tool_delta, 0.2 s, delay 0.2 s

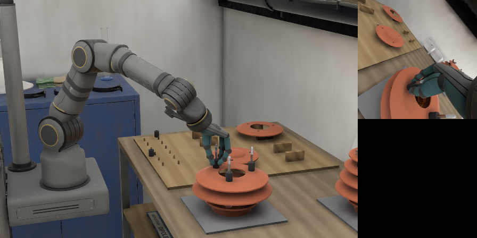R 87 503 1333, 0 100 0, 90 0 44, 7, tips 12 31 105, 19 54 107, 3 46 105. Base. Camera 628, 0 28 96, 100 1 0

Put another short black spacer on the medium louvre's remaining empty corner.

R500500492500500499505t501497500i500502500m500503500 B500500500
